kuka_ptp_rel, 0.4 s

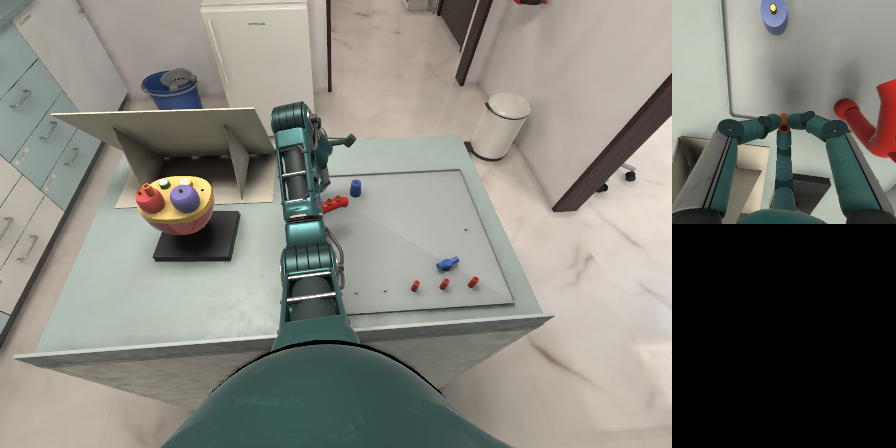R joints -3 45 77 -16 -85 -159, 651 4 941, 0 0 -100, -93 37 0, 8, tips 0 -13 151, 12 7 152, -9 5 151. Torso joints 648. Base. Head -5 54. Camera 102 -6 1533, 58 -5 -81, -9 -100 0

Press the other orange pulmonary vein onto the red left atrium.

PTP_REL {A1 0.00, A2 0.17, A3 0.20, A4 0.01, A5 -0.36, A6 -0.10}
GRIP(10.7)
SET_torso({t1 35.9})
